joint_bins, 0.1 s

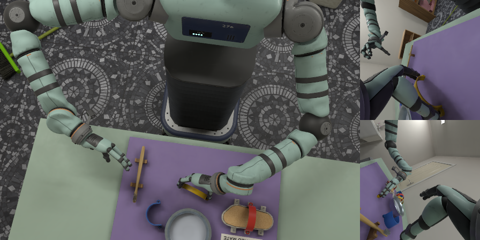R joints 60 90 -71 110 15 31 32, 508 -226 161, 50 50 -71, 16 75 64, 81, tips 13 -11 103, 18 89 104, 4 90 106. L joints 58 32 -45 86 97 -69 -48, 543 12 35, 39 -14 -91, 28 96 -3, 81, tips 13 10 103, 18 -89 104, 4 -90 105. Torso joints 225. Base. Camera 642 -23 1170, -27 -4 -96, -15 99 0

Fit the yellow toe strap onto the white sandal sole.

128 128 128 128 128 128 128 255 128 128 128 128 128 128 128 128 128 128 128 128 128 128 128 128 255 128 128 128 128 128 128 128 128 128 128 128 128 128
